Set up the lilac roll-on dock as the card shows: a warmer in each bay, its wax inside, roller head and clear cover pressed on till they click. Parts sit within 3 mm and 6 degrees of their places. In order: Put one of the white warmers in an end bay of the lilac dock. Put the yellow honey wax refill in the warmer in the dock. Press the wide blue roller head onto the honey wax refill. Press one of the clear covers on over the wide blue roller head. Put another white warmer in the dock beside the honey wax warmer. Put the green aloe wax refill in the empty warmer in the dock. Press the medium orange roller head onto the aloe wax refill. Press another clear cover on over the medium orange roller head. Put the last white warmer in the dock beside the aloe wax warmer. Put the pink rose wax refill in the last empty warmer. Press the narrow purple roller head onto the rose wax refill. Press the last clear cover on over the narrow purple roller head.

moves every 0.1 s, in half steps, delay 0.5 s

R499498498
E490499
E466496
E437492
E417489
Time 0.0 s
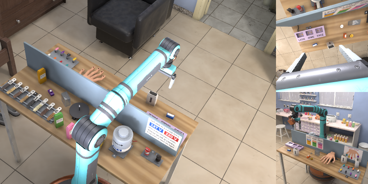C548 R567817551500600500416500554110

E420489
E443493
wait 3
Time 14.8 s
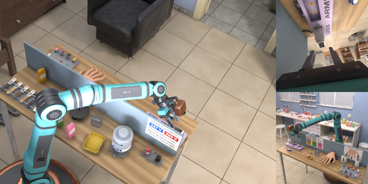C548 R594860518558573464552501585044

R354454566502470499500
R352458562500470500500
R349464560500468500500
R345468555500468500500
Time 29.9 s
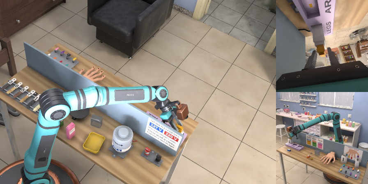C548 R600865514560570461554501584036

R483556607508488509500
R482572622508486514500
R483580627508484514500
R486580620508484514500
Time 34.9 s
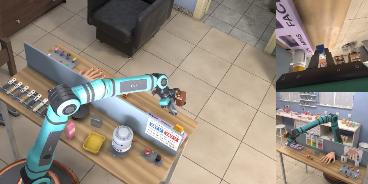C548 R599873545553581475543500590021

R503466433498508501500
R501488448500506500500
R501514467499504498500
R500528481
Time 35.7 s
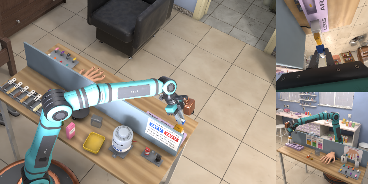C548 R602853515550581469553500584021

hold
R500506500
R500512500501498502500
R500516500
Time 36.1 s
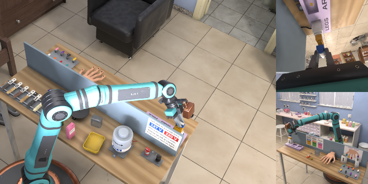C548 R602857514550581468554500584021

R497514499
R497508499
R497508499
R499510498
R501518497
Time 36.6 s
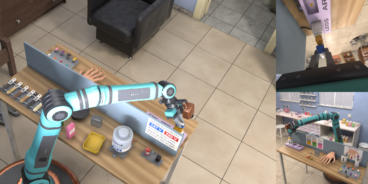C548 R602859514550581468554500584021

R502524496
R502530496
R505532497
R505530497
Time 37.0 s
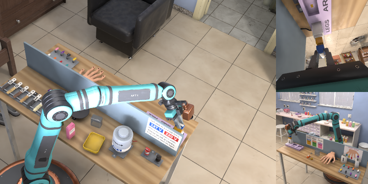C548 R602861513550581469553500585021

hold
R505522497
R502512499
R500502500
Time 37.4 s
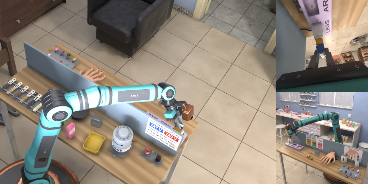C548 R602862513550581469553500585021

R497496499
R497490499
hold
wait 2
R497492499
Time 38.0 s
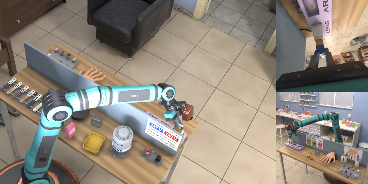C548 R602862514550581468553500584021

R497494499
hold
hold
hold
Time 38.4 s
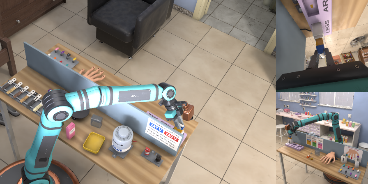C548 R602862513549581469553500585021

R497500499
R497504499499500498515
hold
hold
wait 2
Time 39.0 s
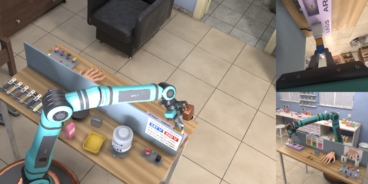C548 R602861513549581469553500585021

hold
R492476503
R485452507
R474430512500496500500
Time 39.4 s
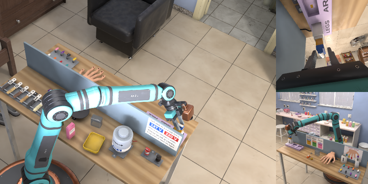C548 R602862513550581468553500585036

R463422516500488500500
R438426525499472498500
R408432534501456497522
R378440544500438496500
R358446551500428496500
R346454551501420496500
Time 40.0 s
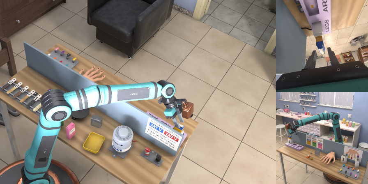C548 R600857515550581469553500585036

R339462549501418496500
R334470547501418496500
R332478542502420496500
R328488540502420498500
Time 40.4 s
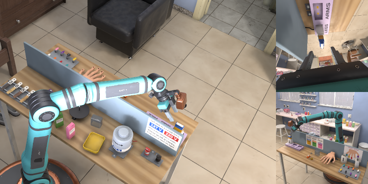C548 R588846520556580480534500594058

R327496538502420499500
R325504537503418499500
R325512538503420499500
R325520539503418499500
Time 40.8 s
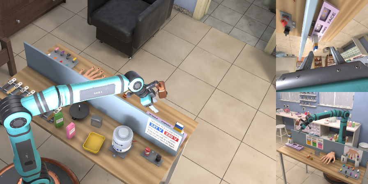C548 R562839528562578507488500599058

R325528539504420501500
R327538542506418500500
R328546545506418501500
R331552549504418500500
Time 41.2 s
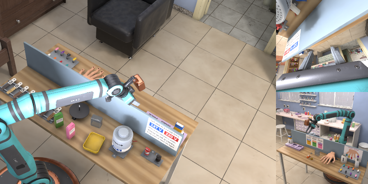C548 R534838535554577534446501584058

R335558552503418501500
R338562552503418503500
R341568554503418504500
R347570553504422504500
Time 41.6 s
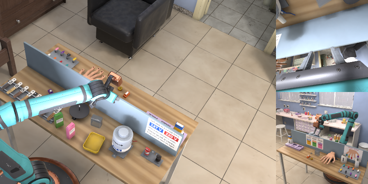C548 R505842541534576555414501551058

R355572551504426504500
R373570544503436505500
R396566540503446505500
R426558532501462503500
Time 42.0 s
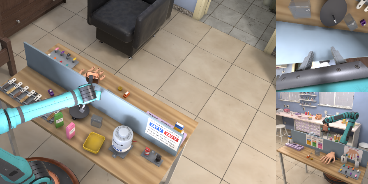C548 R477852550506575566400502507058

R451548526501476503500
R472532515
R487516506
hold
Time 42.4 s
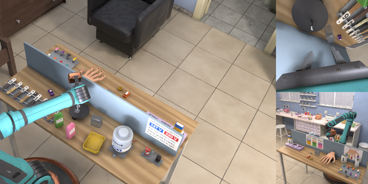C548 R453864558477574563406501465058

hold
hold
hold
R501498498
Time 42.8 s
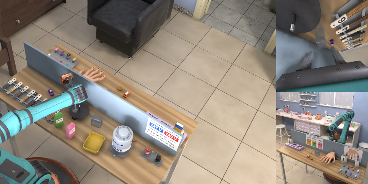C548 R442872563466573559414500449058

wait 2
R496520507
R490540517
R483560525500498500500
R482562526
R486552520
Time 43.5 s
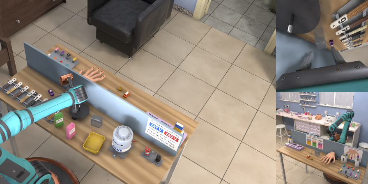C548 R442873564465573559414500449058

R489538514
R494520506
hold
hold
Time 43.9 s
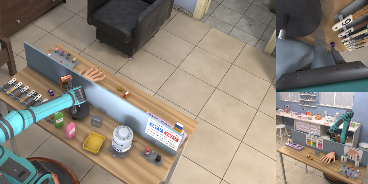C548 R441880566465573558414500448058

R498498499500500500486
hold
hold
hold
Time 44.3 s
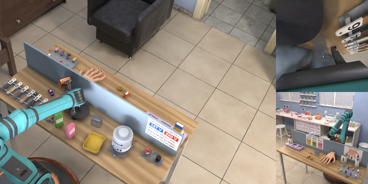C548 R439886569465573558414500448058

R501500498500500500485
hold
hold
hold
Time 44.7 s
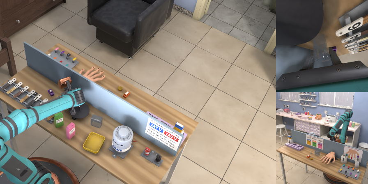C548 R439886569465573558414500448044

R498498499
R498494499
R498486499
R498472499
R499460497
R499454497
R499458497
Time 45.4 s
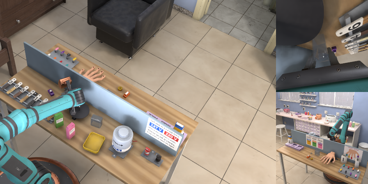C548 R439886569465573558414500448036

R498470499
hold
hold
hold
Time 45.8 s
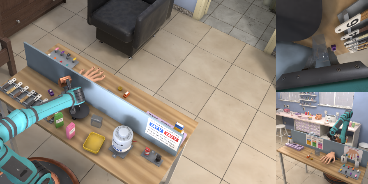C548 R439883569465573558414500448036

R514476492500508500500
R532450482500518500500
R563424465501532498500
R587410450499546497500
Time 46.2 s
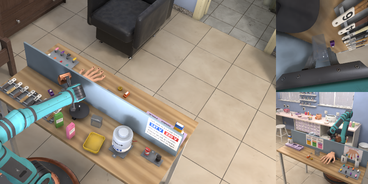C548 R439878569465573558414500448036

R609406438499556497500
R622404432496564498500
R629406426496568499500
R634408426496570499500
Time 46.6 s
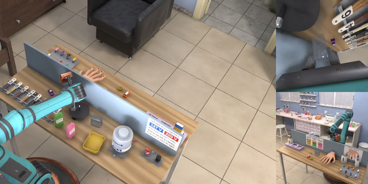C548 R442873568468573560412499453036

R639412423498570498500
R642416424498570498500
R645422423498572498500
R647426424496574499500
